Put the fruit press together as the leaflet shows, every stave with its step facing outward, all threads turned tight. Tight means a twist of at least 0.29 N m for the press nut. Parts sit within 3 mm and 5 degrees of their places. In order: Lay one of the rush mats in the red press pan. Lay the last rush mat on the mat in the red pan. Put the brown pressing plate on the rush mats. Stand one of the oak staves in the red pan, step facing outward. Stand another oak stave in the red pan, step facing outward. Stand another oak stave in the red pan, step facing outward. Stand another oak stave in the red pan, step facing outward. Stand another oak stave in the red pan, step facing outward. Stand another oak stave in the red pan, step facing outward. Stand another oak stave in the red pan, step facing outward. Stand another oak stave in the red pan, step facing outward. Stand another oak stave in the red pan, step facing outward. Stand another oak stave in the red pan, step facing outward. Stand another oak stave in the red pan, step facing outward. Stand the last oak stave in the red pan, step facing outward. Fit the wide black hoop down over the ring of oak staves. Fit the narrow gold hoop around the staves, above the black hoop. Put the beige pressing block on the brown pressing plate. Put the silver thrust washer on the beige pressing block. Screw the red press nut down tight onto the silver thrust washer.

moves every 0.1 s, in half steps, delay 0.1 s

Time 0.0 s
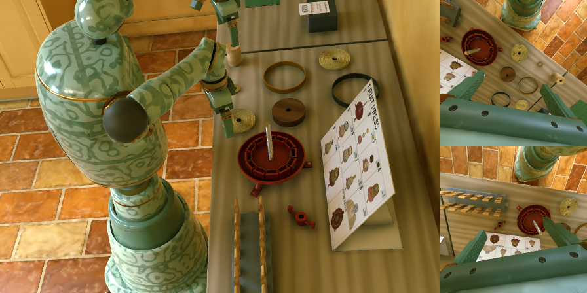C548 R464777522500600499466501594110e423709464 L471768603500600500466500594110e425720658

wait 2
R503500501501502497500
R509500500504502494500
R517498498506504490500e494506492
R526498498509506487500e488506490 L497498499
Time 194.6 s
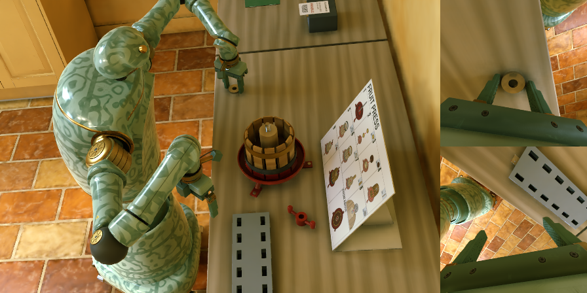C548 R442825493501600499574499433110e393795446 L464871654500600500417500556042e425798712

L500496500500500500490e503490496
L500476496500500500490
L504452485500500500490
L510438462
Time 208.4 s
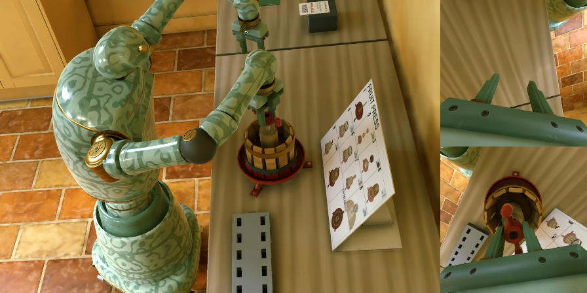C548 R493817558501600499568500573033e449775501 L486824643500600500417500556056e437773696

R498510496
R499514498
R498512501500504500500
R498506501500522500500
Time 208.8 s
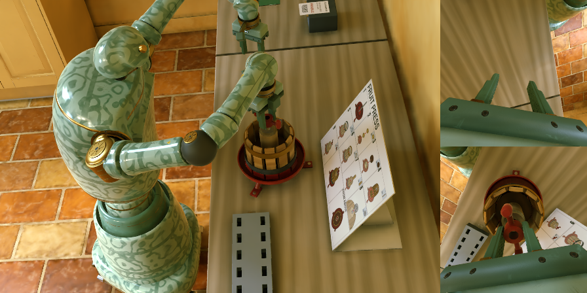C548 R494819558501600499568500573033e450776500 L486824643500600500417500556056e437774696

R498502501500546500500
R498502501500574500500
R498502501500596500500
R499502503499604498500
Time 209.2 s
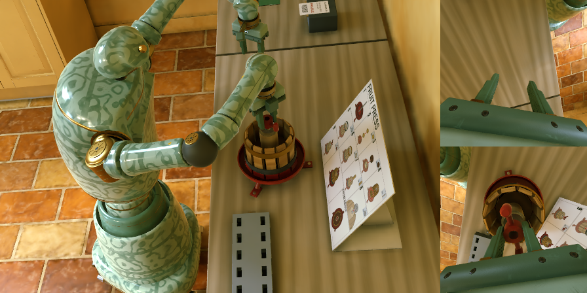C548 R493820558501600499592499539033e450777500 L485824643500600500417500556056e437774696

R501500502499606498500e507520501
R501500502499608498500
R501500502499606498500
R501500502499606498500
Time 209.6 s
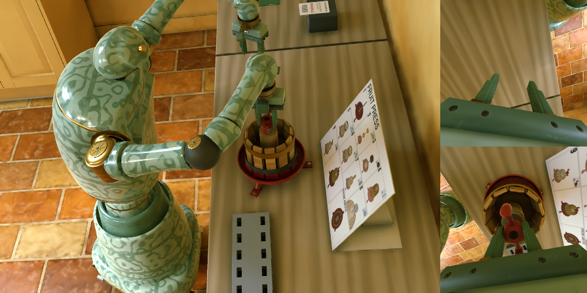C548 R493820558501600498592498461033e452781501 L485824643500600500417500556056e437774696

R501500502499608498500
R501500502499608498500e508526503
R501500502499608498500
R501500502499608498500
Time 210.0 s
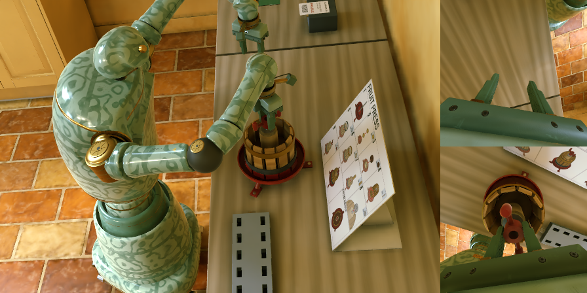C548 R493820558501600498546498411033e453784501 L485824643500600500417500556056e437774696

R501500502499608498500
R501500502499608498500e501504502
R501500502500608500500
R500500500500606500500e500498500
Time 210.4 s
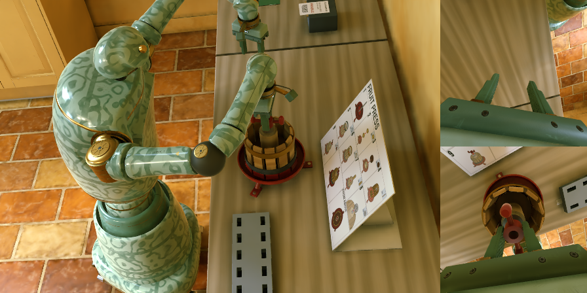C548 R493820558501600499458499409033e454788501 L485824643500600500417500556056e437773696

R500500500498606501500
R500500500498606501500e500500500
R500500500498602501500
R500500500498584501500e501502502
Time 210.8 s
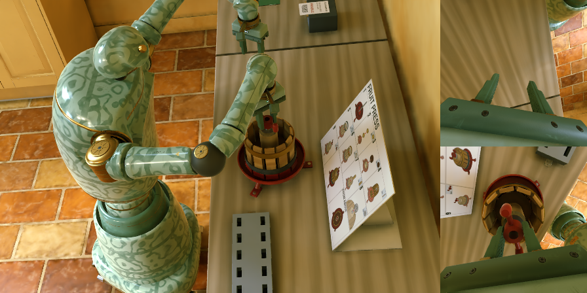C548 R493820558501600499410501457033e454788501 L485824643500600500417500556056e437774696

R500500500500560500500e497492499
R500500500500534500500
hold
hold
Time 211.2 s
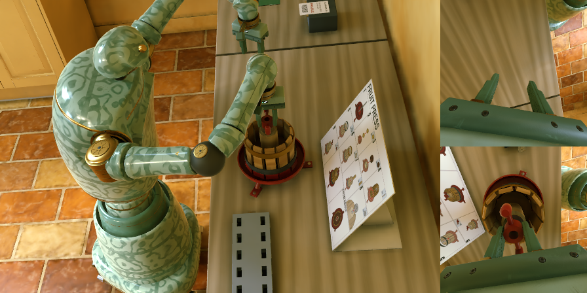C548 R493820558501600499400501504033e453787501 L485824643500600500417500556056e437773696

hold
R500498500
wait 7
R500498500500500500540
R500500500500500500540
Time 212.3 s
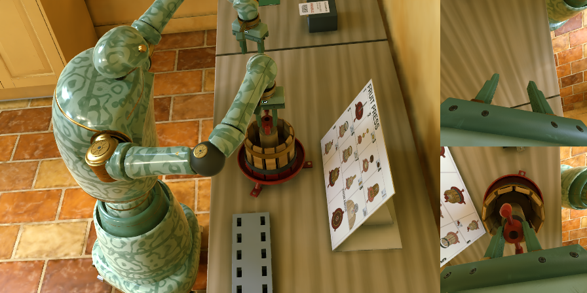C548 R493820558501600499400501504034e453787501 L485824643500600500417500556056e437773696

R498500501500500500540
R497498499500500500536
R497498499
hold
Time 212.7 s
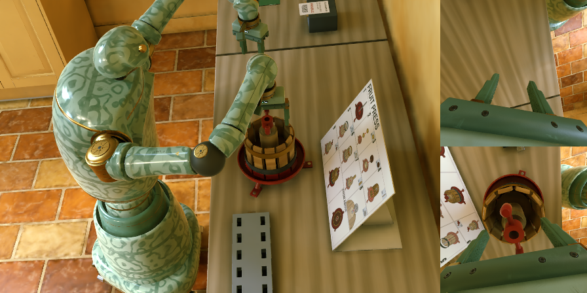C548 R493820558501600499400501504110e453787501 L486824643500600500417500556056e437773696

hold
R489498487
R474496466498500501500
R455496453
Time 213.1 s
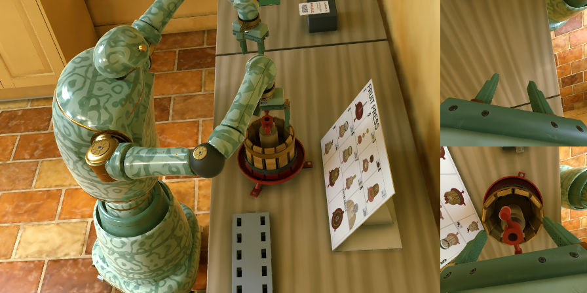C548 R492820556501600499400501504110e453787500 L486824643500600500417500556056e437773696

R436496451
R424498468500500500500
R417500494
R423500525
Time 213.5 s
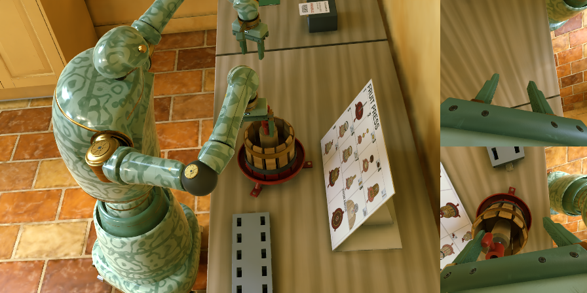C548 R479820547502600499400502504110e448789487 L485824643500600500417500556056e437773696

R436498552
R461498570e524492548
R492500582
R525500577
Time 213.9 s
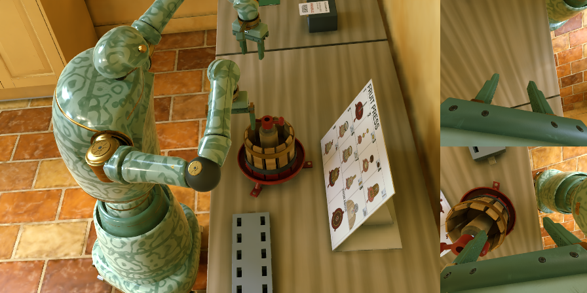C548 R468820561501600499400502504110e452789495 L485824643500600500417500556056e437773696

R551502562
R570502534
R581500502
R574500470
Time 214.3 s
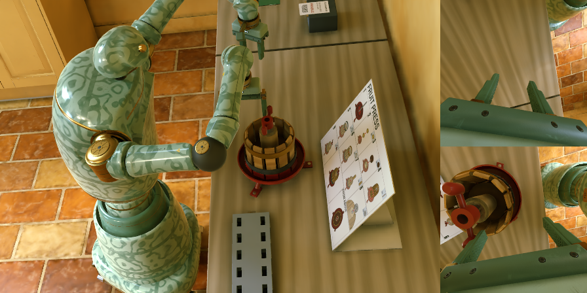C548 R479820570501600498400501504109e454787505 L485824643500600500417500556056e437773696

R559500444
R531500427501500497500
R501498417
R468500426
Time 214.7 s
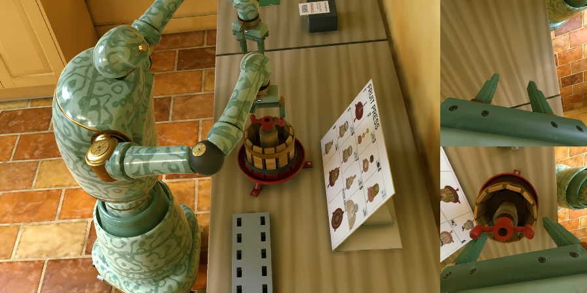C548 R489820558501600499400501504109e453786500 L486824643500600500417500556056e437773696

R442500442
R425500470
R416498501
R426500535
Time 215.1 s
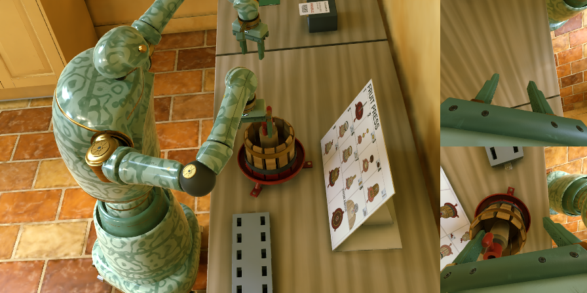C548 R475821548502600499400502504110e447788485 L486824643500600500417500556056e437773696

R444500559
R470500575
R500500582
R534502573e530500574
